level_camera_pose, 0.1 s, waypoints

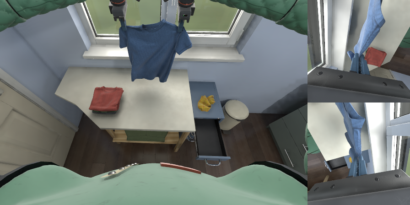R 134 373 679, 1 99 17, 3 -17 98, 3. L -151 372 690, 0 98 17, -3 17 -98, 4. Base. Head 0 57. Camera 1634, 0 85 53, 100 0 0
R534593420501599517503483598003 L462593422500598517497517402004 B500500500 E500500

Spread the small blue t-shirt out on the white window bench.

R534593420501599517503483598000 L461593422500598518497518402001
